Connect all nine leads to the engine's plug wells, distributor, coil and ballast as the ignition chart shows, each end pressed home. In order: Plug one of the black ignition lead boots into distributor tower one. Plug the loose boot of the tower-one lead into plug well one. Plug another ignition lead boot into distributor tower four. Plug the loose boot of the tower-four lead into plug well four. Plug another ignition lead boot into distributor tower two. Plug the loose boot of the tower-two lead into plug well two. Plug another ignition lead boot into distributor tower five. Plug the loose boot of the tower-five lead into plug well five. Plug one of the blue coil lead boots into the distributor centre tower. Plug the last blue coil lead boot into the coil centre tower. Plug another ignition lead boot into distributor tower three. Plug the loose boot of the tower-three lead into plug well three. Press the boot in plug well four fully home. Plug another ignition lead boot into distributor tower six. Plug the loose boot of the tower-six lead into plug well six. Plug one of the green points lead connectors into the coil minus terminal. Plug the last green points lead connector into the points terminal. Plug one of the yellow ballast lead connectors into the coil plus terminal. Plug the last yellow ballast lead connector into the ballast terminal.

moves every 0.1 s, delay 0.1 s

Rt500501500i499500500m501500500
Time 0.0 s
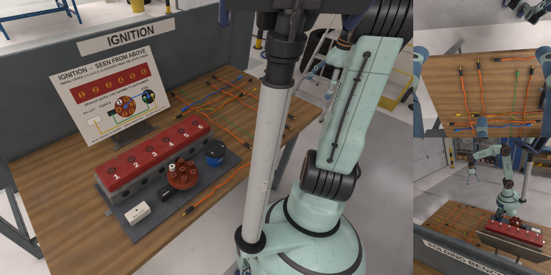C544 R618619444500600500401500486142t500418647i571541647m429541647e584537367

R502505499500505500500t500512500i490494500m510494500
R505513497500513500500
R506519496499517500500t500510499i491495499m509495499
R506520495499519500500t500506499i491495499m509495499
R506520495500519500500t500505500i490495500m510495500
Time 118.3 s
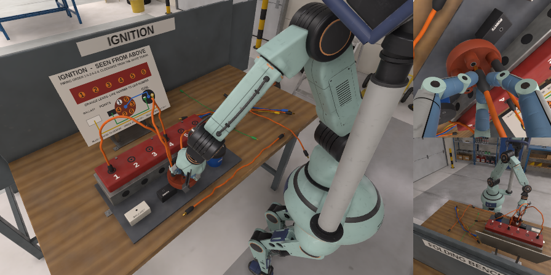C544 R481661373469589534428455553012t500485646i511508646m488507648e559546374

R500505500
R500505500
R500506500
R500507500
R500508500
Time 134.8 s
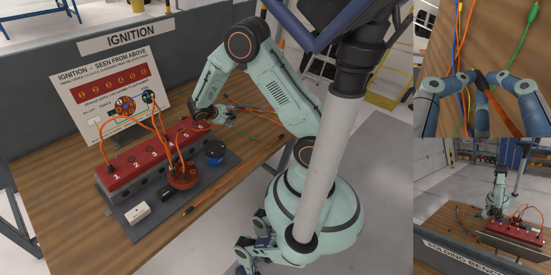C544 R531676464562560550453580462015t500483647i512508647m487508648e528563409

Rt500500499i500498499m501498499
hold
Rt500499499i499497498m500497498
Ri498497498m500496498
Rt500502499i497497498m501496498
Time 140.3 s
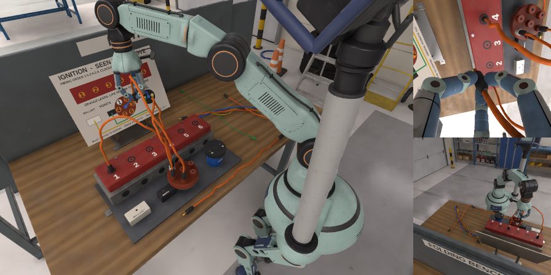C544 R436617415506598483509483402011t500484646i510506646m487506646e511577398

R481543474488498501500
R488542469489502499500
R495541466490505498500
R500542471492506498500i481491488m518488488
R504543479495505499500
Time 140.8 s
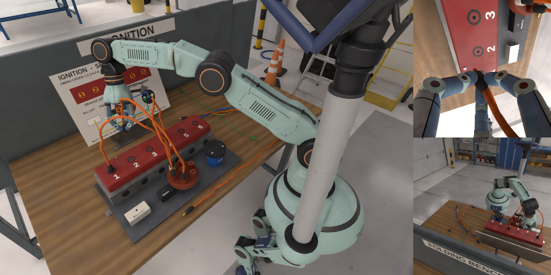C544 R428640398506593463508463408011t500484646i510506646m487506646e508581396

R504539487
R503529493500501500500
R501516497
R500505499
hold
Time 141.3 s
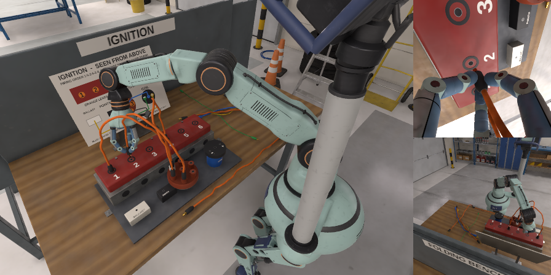C544 R430655393506592460504460409011t500484647i510506646m487506646e508580395

hold
R500505499505500500500
R500510498509500500500
R500508498507500500500
R501505499
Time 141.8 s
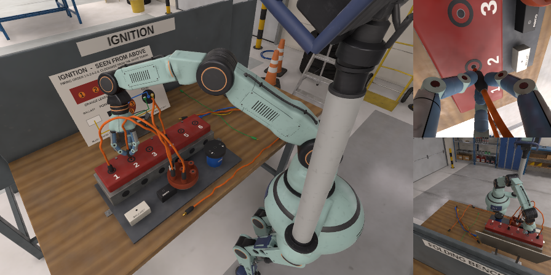C544 R430658392506594467504467406011t500484647i510506646m487506646e508579393

R500504500
R500505500
R500507500
R500507500
R500508500i483490489m519489489
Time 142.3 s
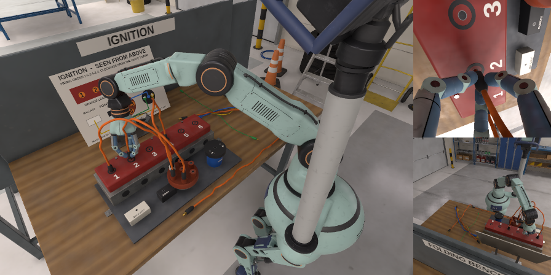C544 R430661393506595469504468405011t500484646i510506646m487506646e507579393

R500510500
R500509500
R500510500
R500513500
R500514499
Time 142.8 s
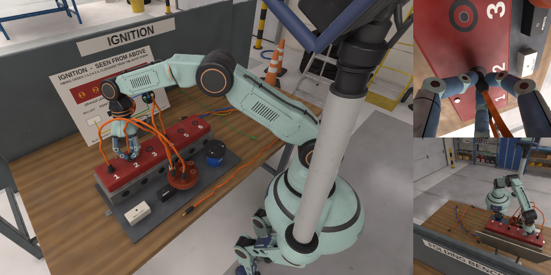C544 R430663393505595469504468405011t500485646i510507646m488507646e507580393

R500510499
Ri482488488m519489488
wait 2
R500506499
R500503499
R500500499
R500497499
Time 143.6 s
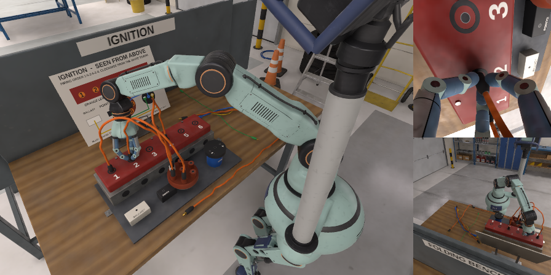C544 R430664393505595469504468405011t500486645i510507646m488508646e507580393

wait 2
Rt500510495i486492492m514492492
Rt500504499i495497498m505497498
Rt500499500i501500500m499501500
Rt500497500i503501500m498502500
Rt500495499i504502499m496502499
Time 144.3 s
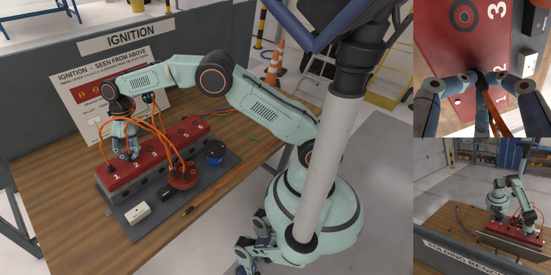C544 R430663393506595469504468405016t500483646i512507647m486508647e507580393

Rt500494500i507504500m495503500
Rm496502500
Rt500499500
R500499500
R500496503
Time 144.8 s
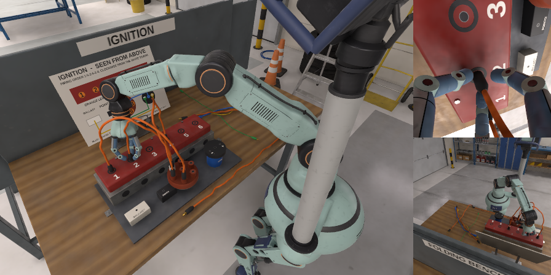C544 R430663393506595468504468405027t500478646i519511647m481511646e507580393

R500491507t500500501
R499484511
R498479513
R498478514
R498479514
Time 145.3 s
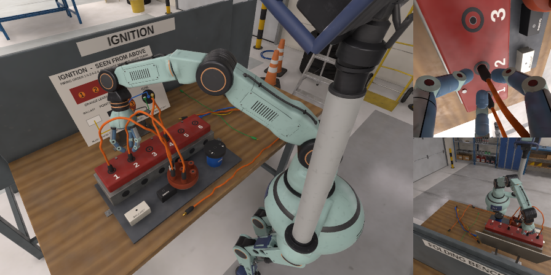C544 R429655397505595469504468405028t500478647i519511647m481511646e508580394

R499487509
hold
hold
hold
hold
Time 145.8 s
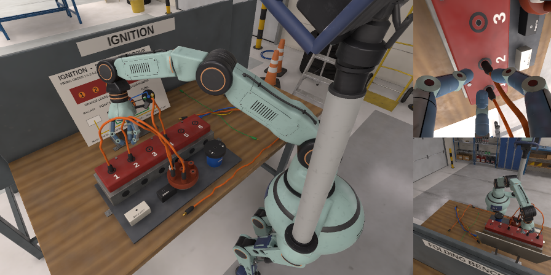C544 R429651401506595469504468405028t500478647i519511647m481511646e508581396

hold
hold
hold
R499489510500503499500t500497500i503501500m497502500
R499479522500507498500t500492500i506503500m493504500
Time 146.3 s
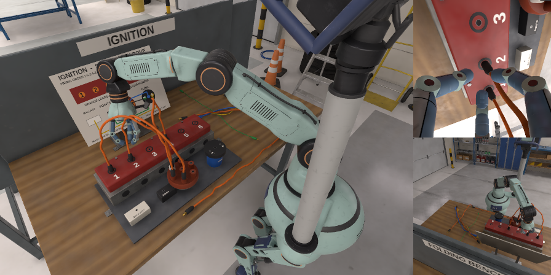C544 R428649402506595469502468405029t500477647i520511647m480511646e508581397

R501480528500512498500i506503500
R503486529500516497500
R504490529500518496500
R505493528500518496500
R505494526500518497500
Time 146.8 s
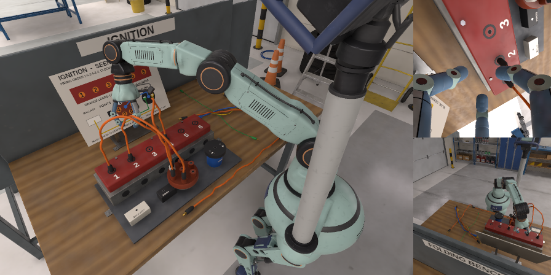C544 R430641418502595468473469409043t500470647i525514647m474515646e509584404

R506494526500518497500
R507494525500518496500
R507495525499518496500
R507496525499518496500
R508496524500518496500
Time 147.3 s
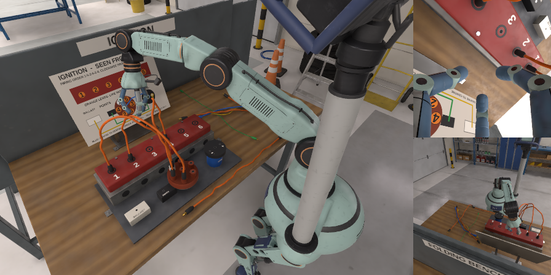C544 R433638430497594467444471422043t500470647i525515647m474515646e511585410

R509496523500518496500
R509496523500518496500
R509497523499518496500
R509497523499519496500
R510498522499519496500
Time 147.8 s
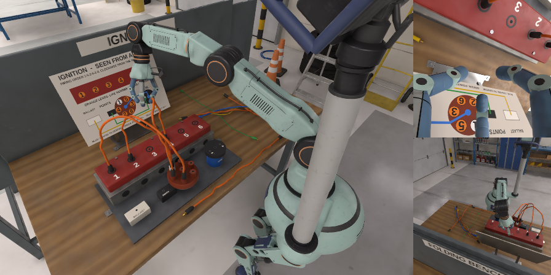C544 R438636444493594468416477450043t500470647i525515647m474515646e515586417

R510498521500518496500
R510498521499518496500
R510499520499518495500
R511500519499517495500
R511500519499518495500
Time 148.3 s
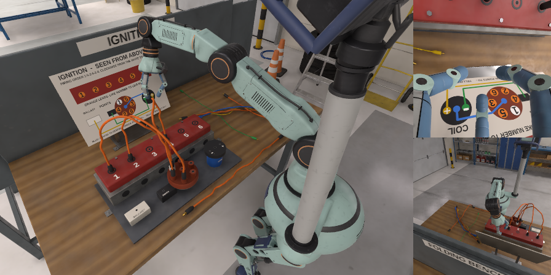C544 R443636455490595469404483479043t500470647i525515647m474515646e518586421

R511500519499518495500
R511501519499518495500
R511502518499518495500
R512502517499518495500
R512502516499518495500
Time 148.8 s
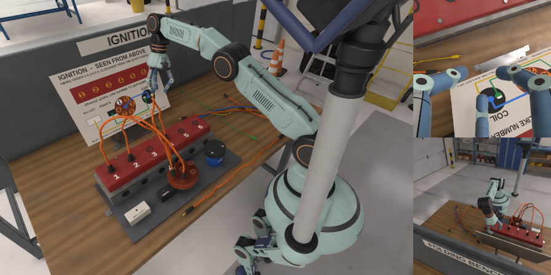C544 R450636466489595471402493517043t500470647i525515647m474515646e521587427

R512502516499518495500
R512502516499518495500
R512503516499518495500
R512503516499517495500
R513503515499517495500
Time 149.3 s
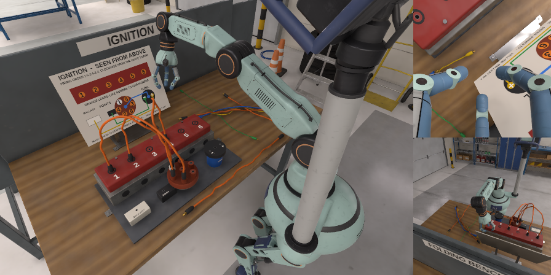C544 R456637474488595473411502546043t500470647i525515647m474515646e524587430

R513504515499518495500
R512503513499517495500
R507502508500510497500
R502500503500503499500
hold
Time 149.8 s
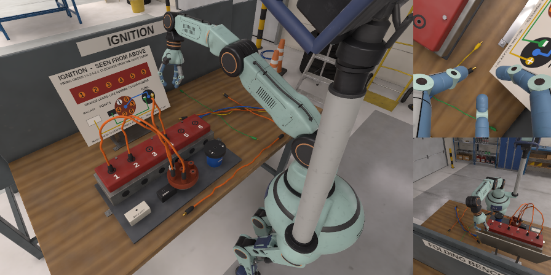C544 R462639480488596474427509567043t500470647i525515647m474515646e527587432

hold
R506502506500507498500
R512503512499515496500
R514503515499518495500
R514503515499518495500
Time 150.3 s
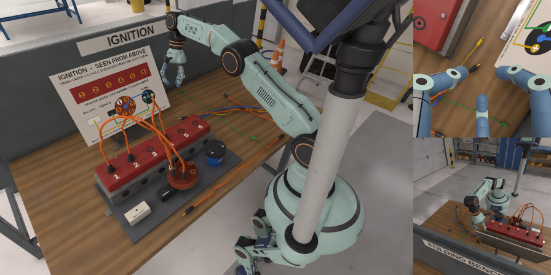C544 R465639483489596475438513577043t500470647i526515647m474515646e528588434

R514503514499518495500
R514502513499518495500
R515502514499519496500
R516502514499518496500
R516502514499518495500
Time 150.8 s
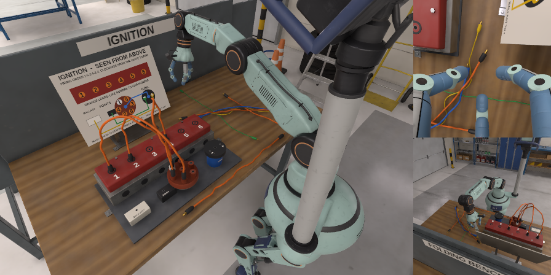C544 R473641491489597477469519593043t500470647i526515647m474515646e532588437

R516502514499518495500
R516502514500518496500
R517501513500518496500
R517501513499518496500
R516501514499519497500
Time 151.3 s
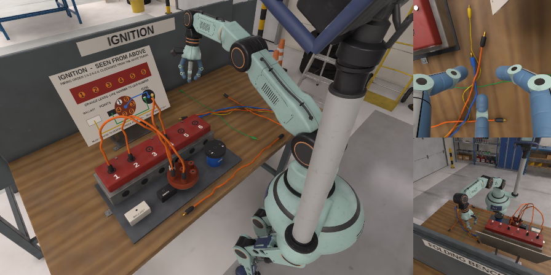C544 R483642499489597479508522597043t500470647i526515647m474515646e537587440

R516502513500519497500
R517501512500518496500
R517501512499518496500
R517502513499518497500
R517502513500518497500
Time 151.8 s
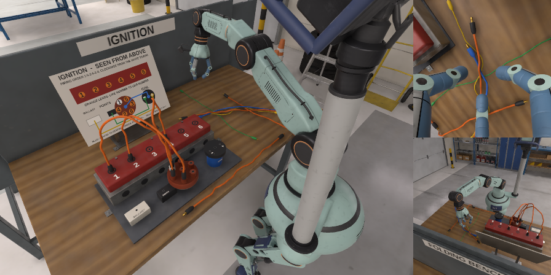C544 R492643507489598482543522588043t500470647i526515647m474515646e542586443

R517502512500519497500
R518502511500519497500
R517502512500518497500
R517503511499518497500
R517505511499518497500
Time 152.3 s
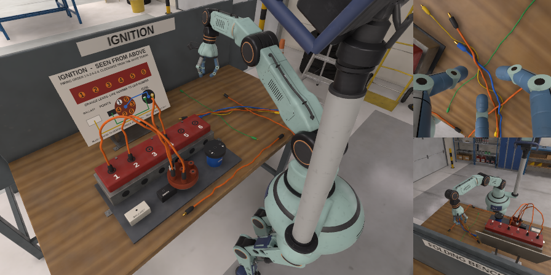C544 R501644513488598485572519567043t500470647i526515647m474515646e546584444

R516505511500518497500
R516505511500518497500
R516505510500519497500
R515506509500519497500
R514507509500518497500
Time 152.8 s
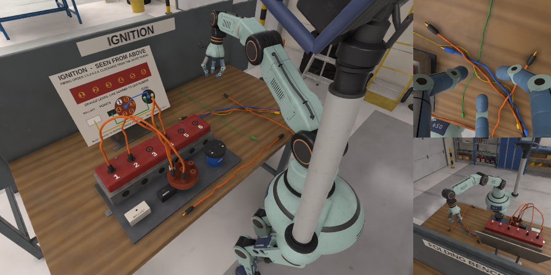C544 R510647519489599488592515538043t500470647i526515647m474515646e550584446

R514508509500518497500
R514509509501519498500
R514509509501519498500
R514510509500518497500
R513512509500518497500
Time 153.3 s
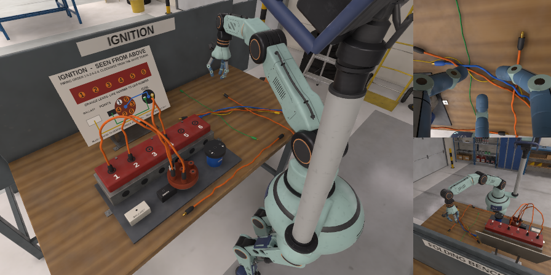C544 R517651523490599492599511507043t500470647i526515647m474515646e553583447

R512512508501518498500
R513512508501519498500
R513512508501519498500
R512514507501518498500
R512515507501518498500
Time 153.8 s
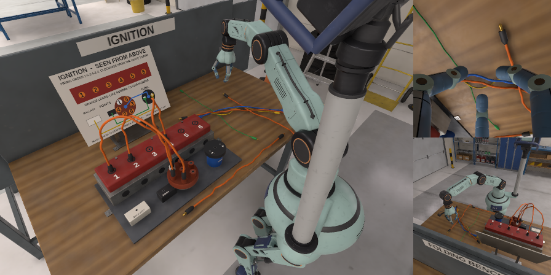C544 R524658528492600496596507472043t500470647i526515647m474515646e555585449

R512516507501519498500
R511516507501519498500
R511518507501518498500
R511520507502518499500
R511522507502518499500
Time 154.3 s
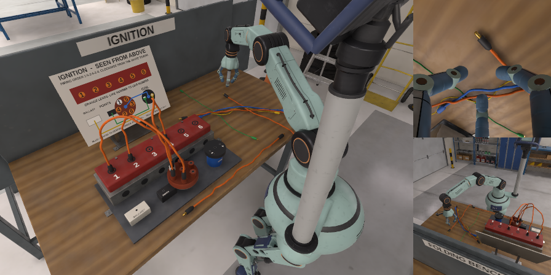C544 R531668532495600500580504440043t500470647i526515647m474515646e557587450

R509527507502518499500
R507532507501516499500
R503532507501510499500
R499528506501504499500
R498516503
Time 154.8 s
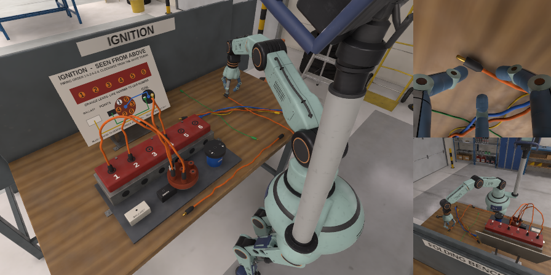C544 R534685536497600503561504421043t500470647i526515647m474515646e557596454

hold
hold
hold
R496507502500499501500
R492513504
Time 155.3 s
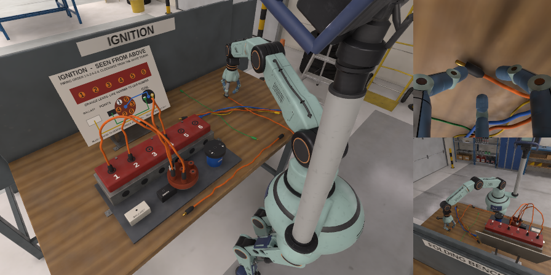C544 R533687537497600504562505422043t500470647i526515647m474515646e557598455

R493513504
R496510504
R498507503
R499506502
R499504501t500501500
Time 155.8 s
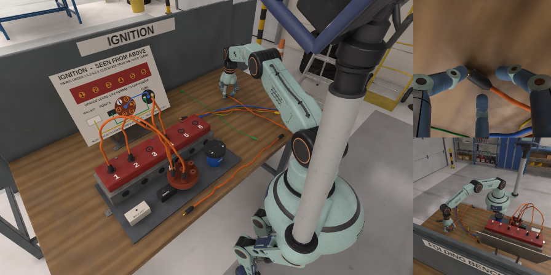C544 R531692539496600504562505422043t500470647i526515647m474515646e556604456

hold
hold
hold
hold
hold
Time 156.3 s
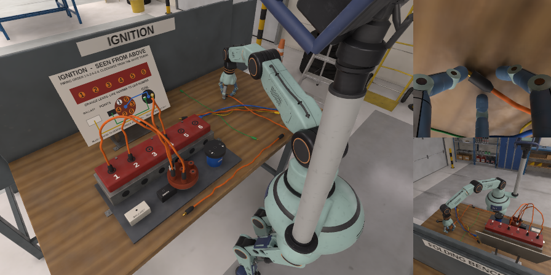C544 R531692539496600504562505422043t500470647i526515647m474515646e556605457

Rt500501499
hold
Ri496498501m504498501
hold
hold
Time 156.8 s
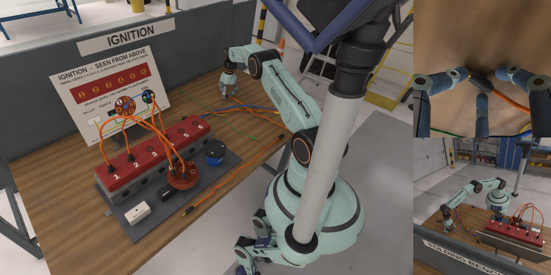C544 R531692539496600504562505422041t500471646i524514647m476514647e556605457

Ri496498500m503498501
Ri495497500m504498501
Ri495497499m504497500
Ri495497499m506497499
Ri495497499m506496498
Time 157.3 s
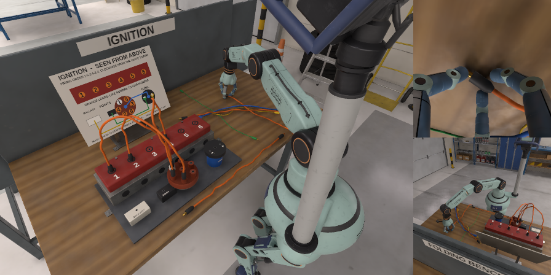C544 R531692539496600504562505422031t500471646i518510647m481511648e556605457

Rm505497499
hold
Ri497499499m505498499
Ri495498499m506497498
Ri494498498m507497497
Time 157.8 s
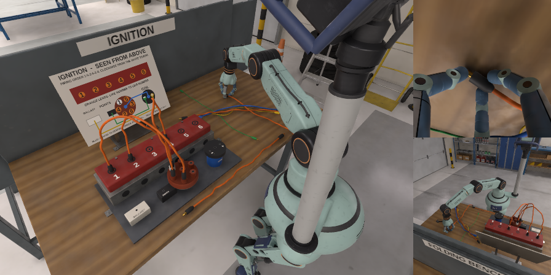C544 R531692539496600504562505422025t500471646i515508647m486508647e556605457

Ri493498497m507497496
Ri493498497
Rm507498497
Ri499500500m501501500
R500501500504499503500
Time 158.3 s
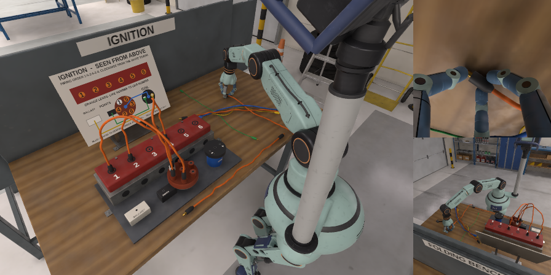C544 R531692539496600504562505422025t500470646i514508647m486508647e556605457

R501500499510499508500m501500500
R502499497513500510500
R502499497513500511500i499500499
R502499498513500511500
R502499498513500511500
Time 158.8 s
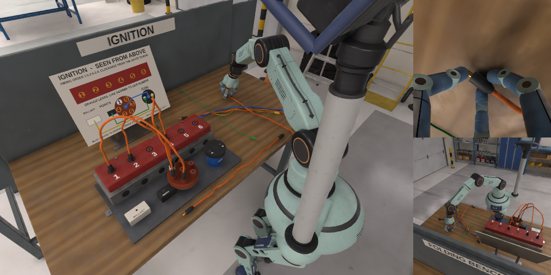C544 R531692538481595523560530426025t500471646i515508647m485508647e559590452

R502499497513500510500
R503500497513501510500
R503500498511501509500
R503500499509500507500
R501501498507499506500
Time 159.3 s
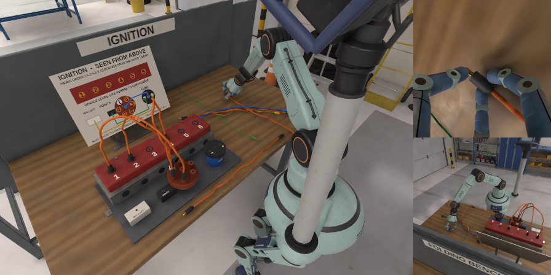C544 R531692538465583544551556435025t500471646i515508647m485508647e562580448

R500501498506500505500
R500501498508500507500
R501501498511500509500
R502501499513500511500
R502501499514500511500
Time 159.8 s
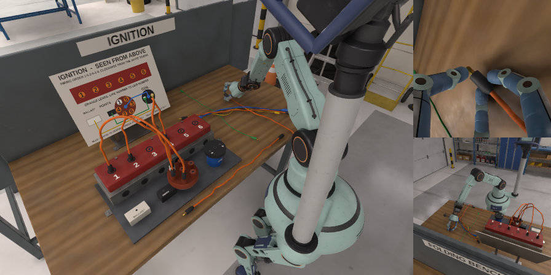C544 R531692537454569556543573446025t500471646i515508647m485508647e564580449

R501500499514500511500
R501500499514500511500
R502501499510500508500
R501500500505500504500
hold
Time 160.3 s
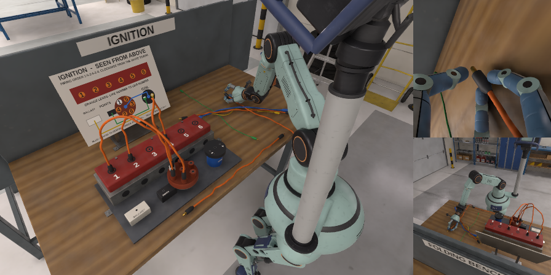C544 R532691537445546569528589464025t500471646i515508647m485508647e567586453

hold
hold
hold
Rt500500501
Rt500503501i497499500m503499500
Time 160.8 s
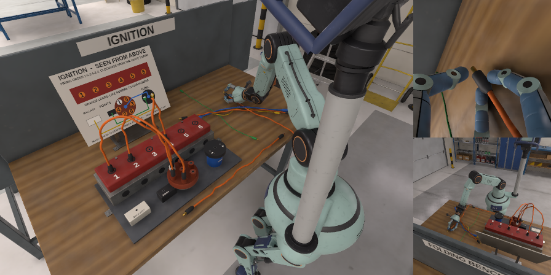C544 R532691537444545570528589464025t500471646i515508647m485508647e567586453

Rt500503501m503500500
Rt500503501m504500500
Rt500503501i497500500
Rt500504500i496500500m505499499
Rt500505500m506498498
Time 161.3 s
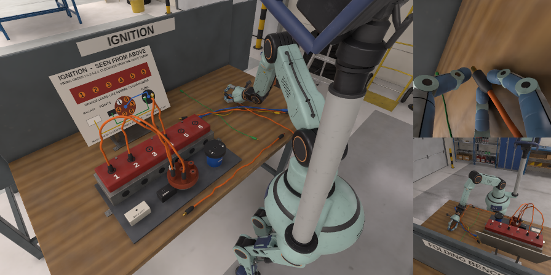C544 R532691537444545569528589464022t500476648i514508648m486508648e567586453

hold
hold
hold
hold
hold
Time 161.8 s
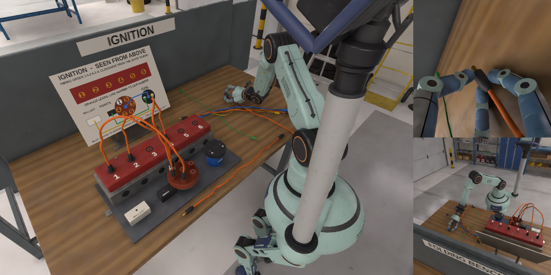C544 R532691537444545569528589464018t500480647i515509649m487508648e567586453

hold
R500492500t500507499i495497497m503498498
R499481501500499500500
R494470503502497499500t500507500i495497498
R488463504504494498500t500503498i491495496m509495496
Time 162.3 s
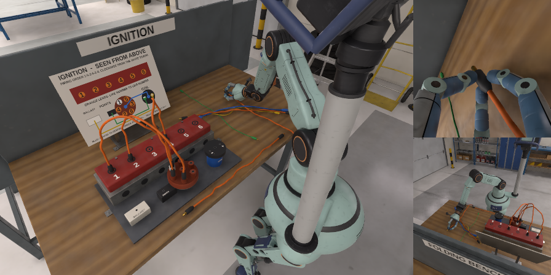C544 R532686537443545569529589465015t500484647i514508648m487507648e567583451

R480459506506489497500t500508495i483490491m517491491
R475459508507486495500t500514491i477487485m523487485
R475460508509485494500t500515492i476488485
R475461507510485494500
R477464505510485493500t500513493m522489486
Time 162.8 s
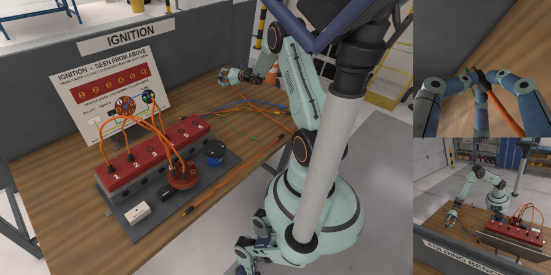C544 R520664540432542561542590485012t500486646i513507648m488506647e566574445

R479465505510485493500m522490486
R481466505510486493500
R482464505511487493500
R483464504511487492500
R484463504512487492500
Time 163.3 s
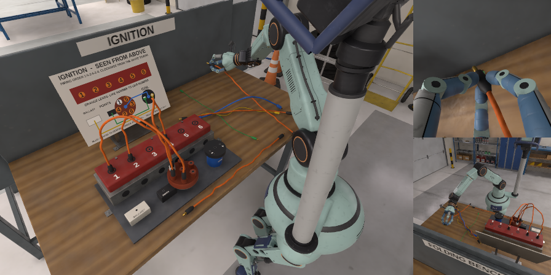C544 R508644543424541550554582516011t500487645i513507648m488506647e566569441

R486462504512488493500
R488460504512488493500
R490458504513489492500t500511495i477489486m524491486
R491455504514489492500
R493453503514489493500
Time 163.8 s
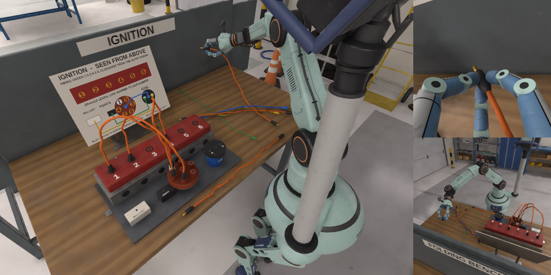C544 R501619544419542541559564550011t500487645i512507648m487506648e565565438

R495451502514489494500
R497447500514489495500
R499445498514490495500
R502446495514490495500i477489486m525491485
R504447492513490495500
